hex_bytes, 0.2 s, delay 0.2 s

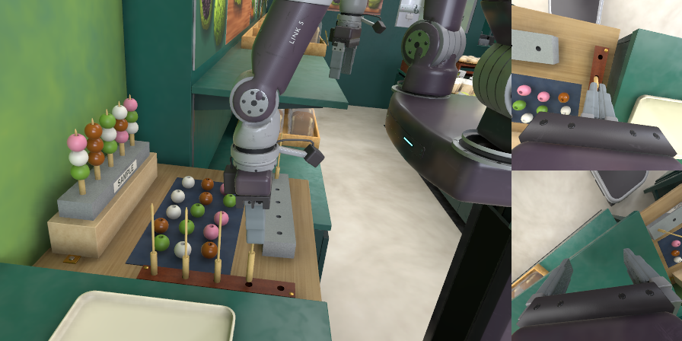R 261 191 1126, 0 100 0, -50 0 -87, 94. L 31 354 523, 9 100 -1, -8 0 -100, 3. Base. Camera 450, 4 42 91, 100 -9 0

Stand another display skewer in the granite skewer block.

8037FC80080080080000084B5E77637F580C7FCFF7800800800
